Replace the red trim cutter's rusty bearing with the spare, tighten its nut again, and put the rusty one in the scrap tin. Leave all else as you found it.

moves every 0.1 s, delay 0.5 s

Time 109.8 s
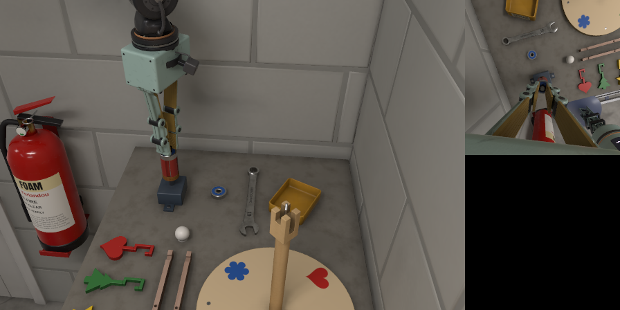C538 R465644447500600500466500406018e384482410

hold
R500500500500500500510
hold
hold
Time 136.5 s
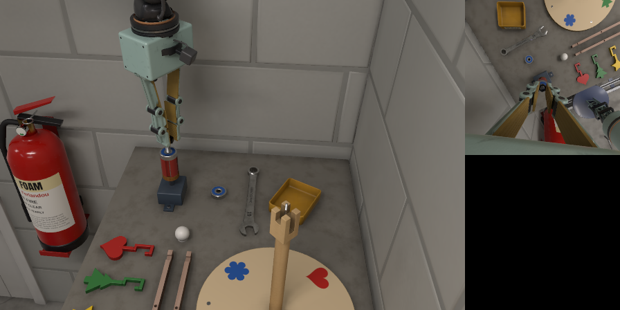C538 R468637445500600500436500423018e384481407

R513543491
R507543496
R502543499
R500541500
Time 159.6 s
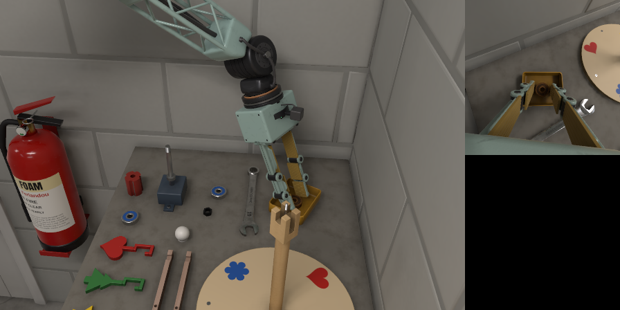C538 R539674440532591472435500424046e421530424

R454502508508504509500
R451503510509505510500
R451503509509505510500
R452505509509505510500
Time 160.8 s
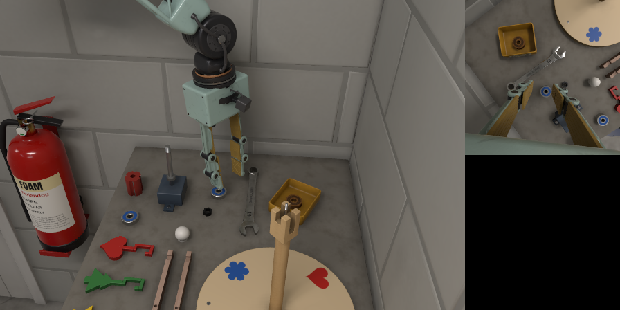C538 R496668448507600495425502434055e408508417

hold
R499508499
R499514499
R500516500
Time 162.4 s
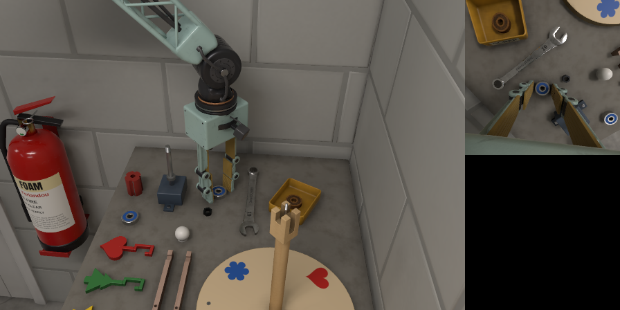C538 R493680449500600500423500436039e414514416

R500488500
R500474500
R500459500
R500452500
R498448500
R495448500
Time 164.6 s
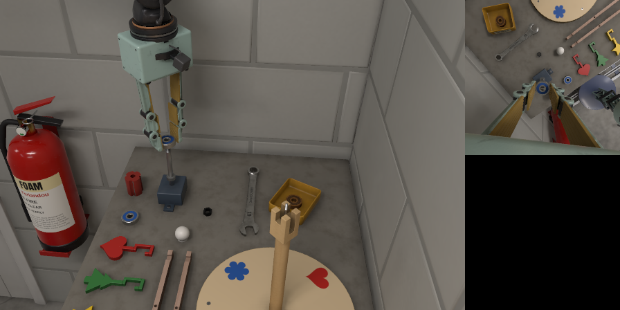C538 R465639448500600500423500436038e382480409

R499507499
R499510499
R499513499
R499514500499498501500
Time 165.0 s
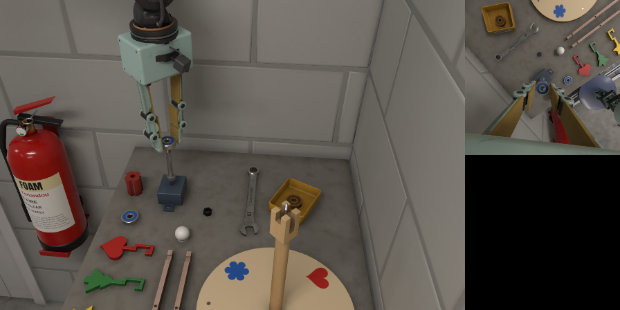C538 R465641448500600500423500436038e383481409

R499514500499494500500
R499513500500487500500
R499511499500480500500
R499512499500474501500
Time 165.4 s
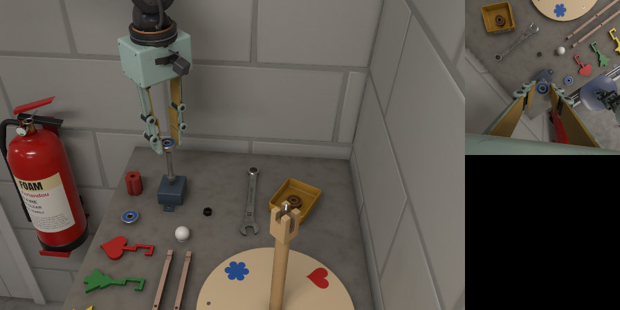C538 R465642447500600501423501436038e383481409

R499514499499470501500
R499515499499470501500
R499514499499473500500
R499513499500480500500
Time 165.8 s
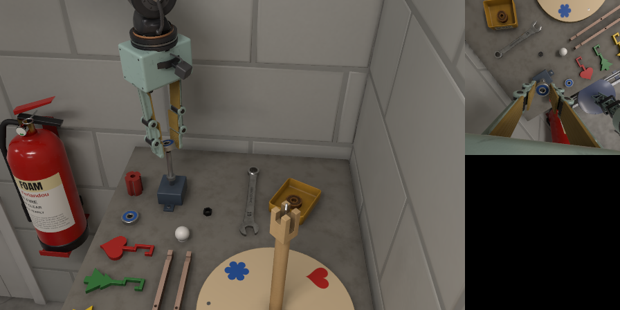C538 R465644448501600500430501429038e384482410

R498512500500487500500
R499512499499493501500
hold
hold
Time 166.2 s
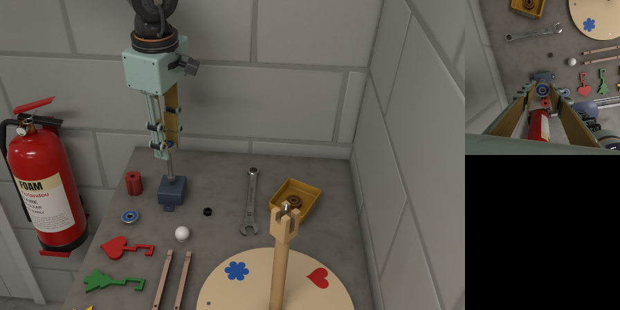C538 R465646447500600500464500407037e385483410

hold
R498505500
R498501499500500500510
R498500499
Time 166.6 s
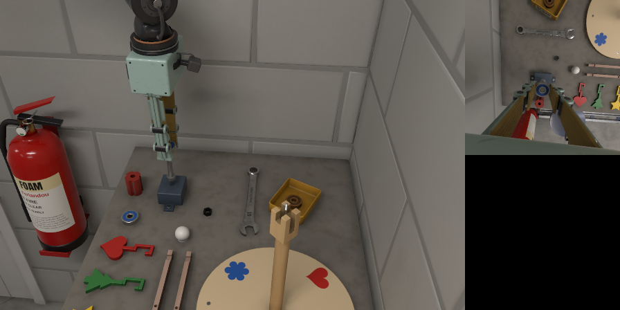C538 R465646447500600500485500401037e386484411

hold
hold
R500498500
R501492500
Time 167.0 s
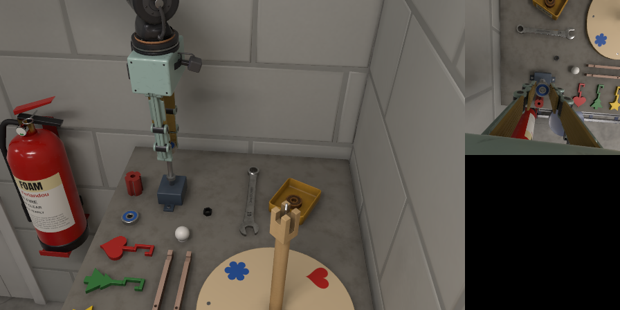C538 R465647447500600500485500401037e385483410

R501485500
R501484500
R501487501500500500471
R500494501
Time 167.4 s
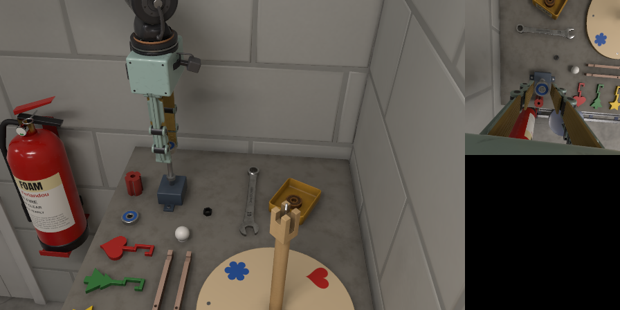C538 R465646447500600500485500401047e385483410

R500498500
hold
hold
hold
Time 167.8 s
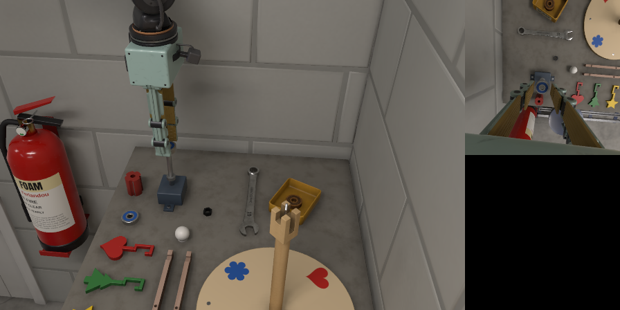C538 R465641447500600500485500401047e383481409

hold
R500504500
R500508500500502500500
R500508500500508500500
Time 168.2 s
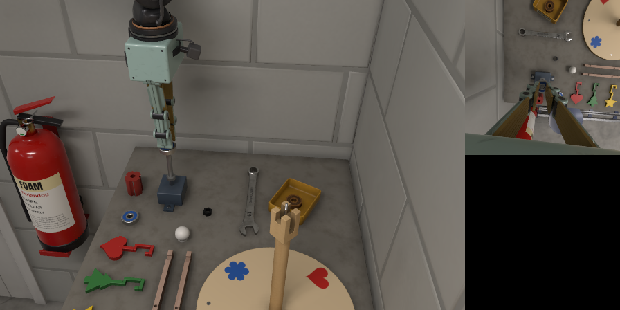C538 R465640447500600500485500401018e382480409

R499505500500514500500
R499507500500519500500
R499509500500522501500
R499511500500523501500
R499513500500522501500
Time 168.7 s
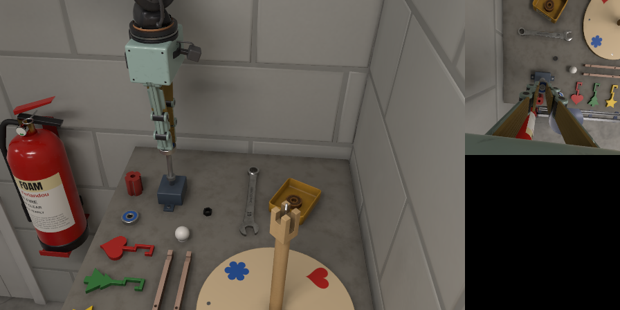C538 R465641447500600500482500402018e383481409

R499514500499522500500
R499515500499522500500
R499515500500518501500
R499514499500513501500
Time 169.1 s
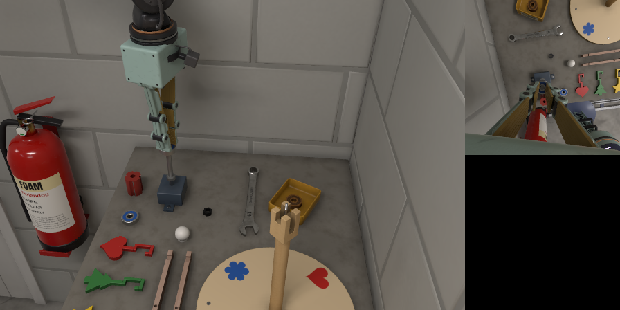C538 R465642447500600500459500409018e383481409

R499512500500507501500
R499510500
hold
hold
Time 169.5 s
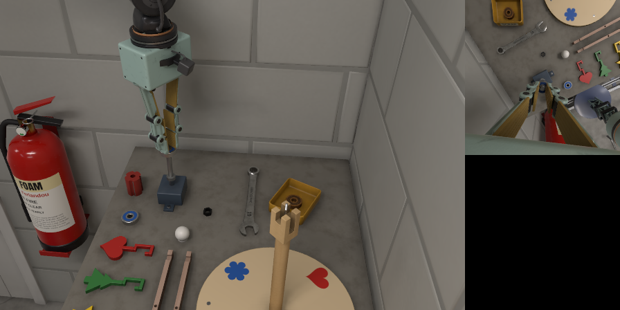C538 R465643447501600500429500430018e384482410

R499517500
R499526500
R499531500
R499531500
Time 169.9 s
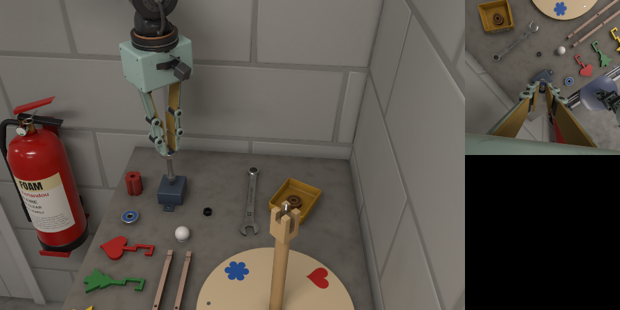C538 R465644447500600500423500436018e385482410

R499531500
R499531500
R499528500
R499526499
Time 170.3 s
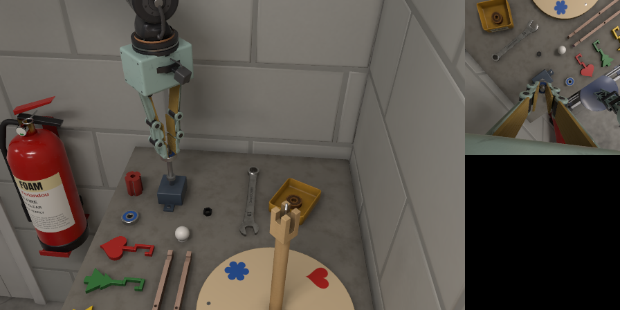C538 R465649447500600500423500436018e387485411

R499523500
R499519500
R499516500
hold
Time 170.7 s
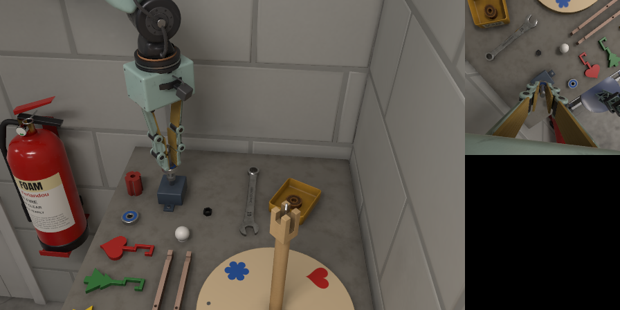C538 R465657447500600500423500436018e391489413

hold
R499508500
R499500500
R499488499
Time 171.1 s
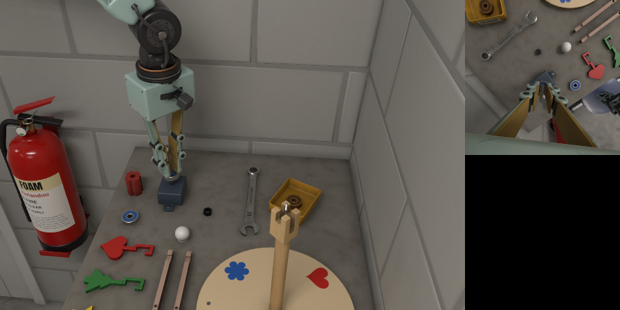C538 R465661447500600500423500436018e392490414

R499474500
R500460500
R500455500
R499457500
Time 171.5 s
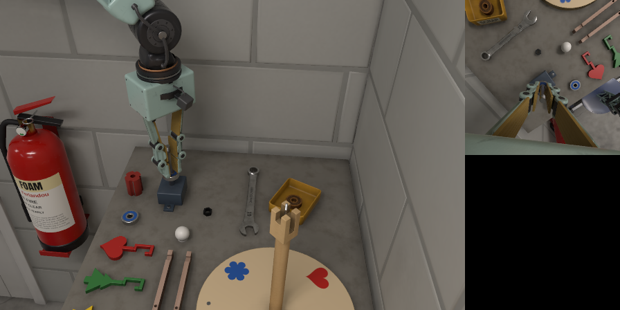C538 R465661447500600500423500436018e392490414

R495465501500500500536
R485482503500499500500
R474496504499497501500
R464510506499495501500
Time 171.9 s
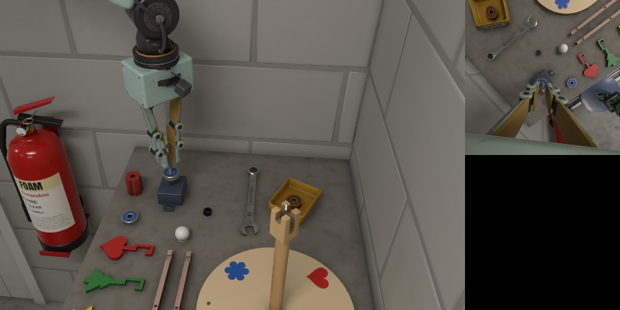C538 R465648447500600500423500436018e385483410

R459519508500494501500
R461529507500494501500
R470539505500494501500
R483545503500494501500
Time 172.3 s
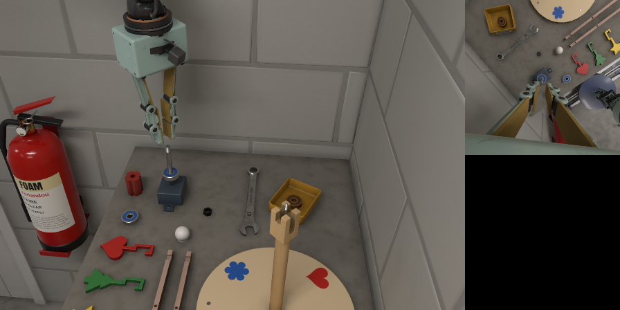C538 R460636448501600500424501435024e377476408

R493543501500494501500
R499534501501496501500
R499522500501498501500
R499510499
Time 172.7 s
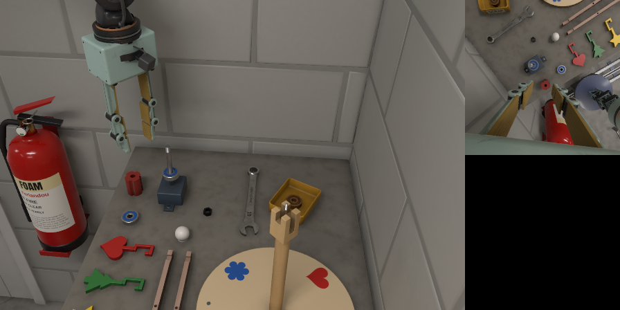C538 R446644451501600500429501430054e373475411

R500503500
hold
hold
R500510500
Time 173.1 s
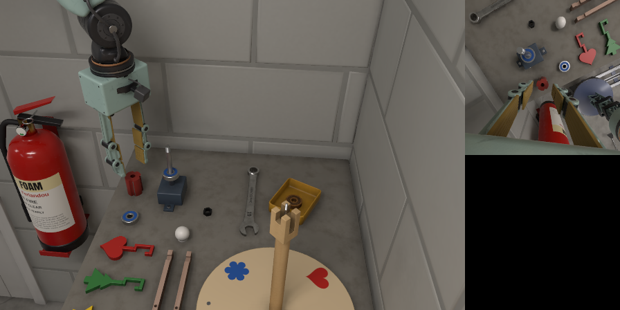C538 R441662452500600500435500424054e380482417

R500520500500499499500
R501524501
R500518500
R500509500
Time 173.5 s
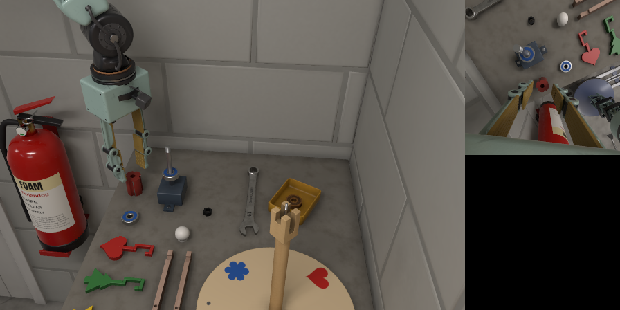C538 R441664451499600500435500424054e382483418

hold
hold
R500500500500501500460
R500501500500501500460
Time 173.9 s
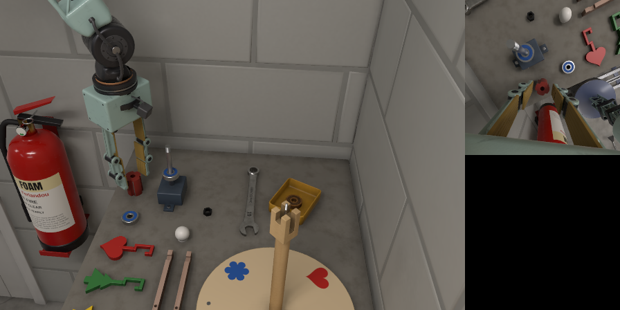C538 R441672452500600500436500423054e386488421

R500500500500500500460
R500500500500500500460
R500500500500500500490
R500500500500500500490
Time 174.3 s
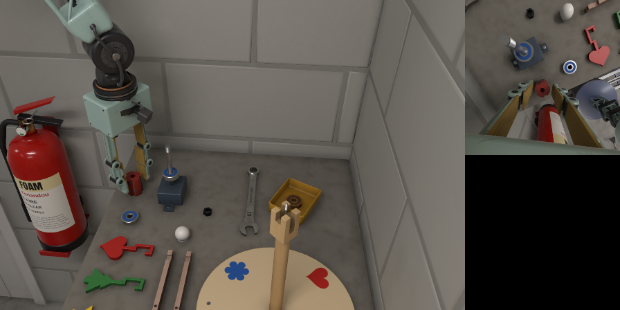C538 R441673451500600500436500423054e387488421

R500500500500500500490
hold
hold
hold
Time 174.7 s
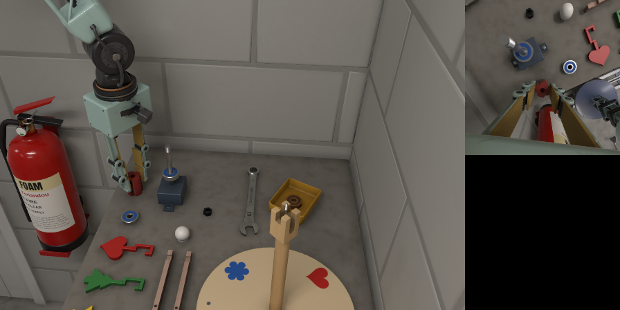C538 R441674451500600500435500424039e387489421

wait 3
R500488500
R500475500
R500461500
R501453501
R501449500
R503449499
R510451498
R517454497
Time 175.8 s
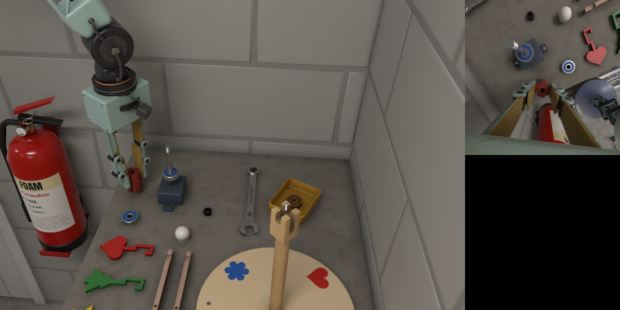C538 R441669451500600500435500424039e384486419

R530465495
R539477494
R542488493
R537495494
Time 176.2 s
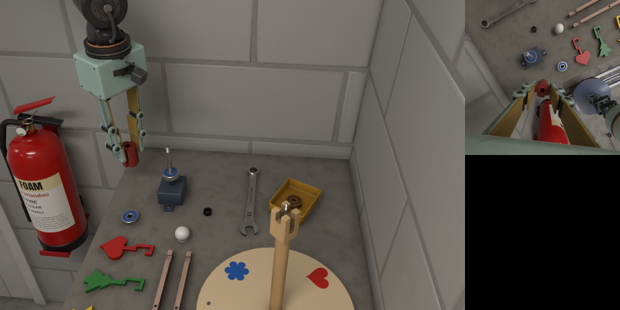C538 R442645451501600500435501424039e370473411

R526503496
R514508498
R505506499
hold
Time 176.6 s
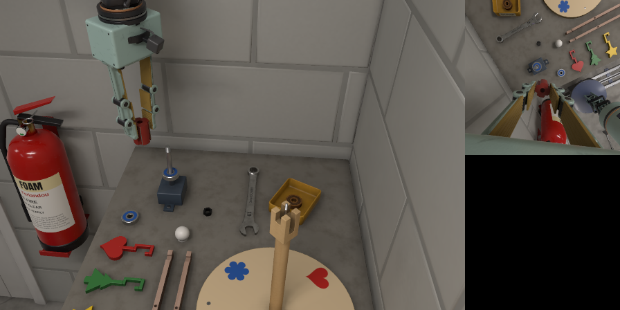C538 R456631449499600500435499424039e375475408

hold
hold
R499501500
R499503500
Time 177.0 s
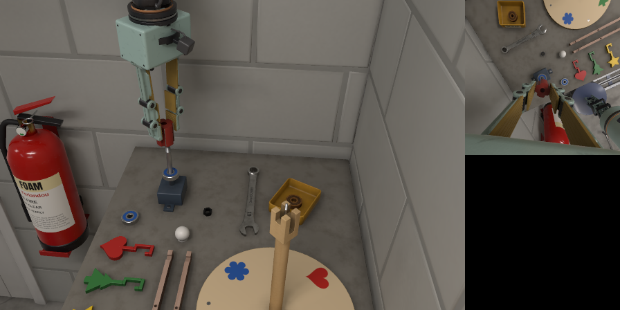C538 R465633448499600500435499424039e379478408

R500504500
R500504500
R500506499
R500509499
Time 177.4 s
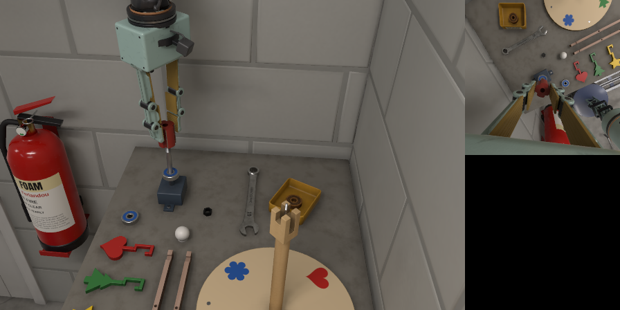C538 R465633448500600500435500424039e379478408

R500511500
R500510500
R500505500
hold
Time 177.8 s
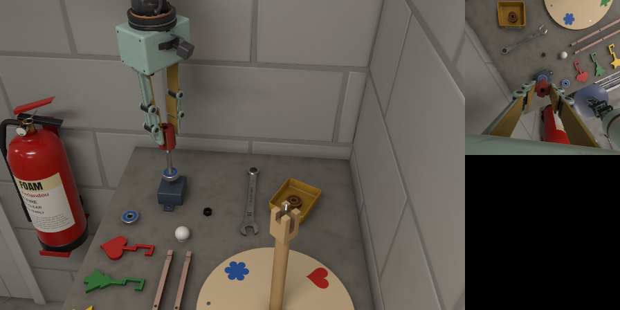C538 R465635448500600500435500424039e380479408

hold
R500505500500493500500
R500505500499485500500
R500505500499480500500
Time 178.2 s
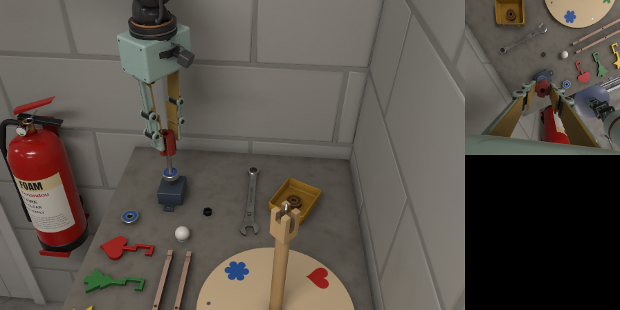C538 R465639447500600500435500424039e382480409

R500500500500479500500
R500499500501483500500
R500499500500488500500
R500499500500494500500
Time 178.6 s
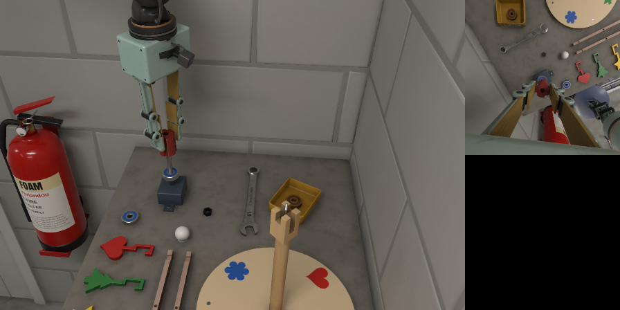C538 R465640447501600500441501419039e382480409

hold
hold
R499510500
R499522500
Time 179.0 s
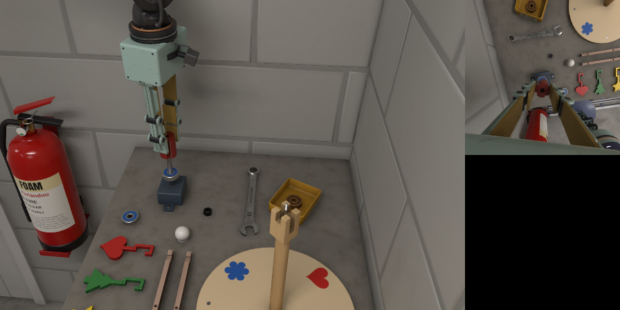C538 R465641447500600500466500406039e383481409

R500528500
R500524500
R500517500500500500500
R500511500
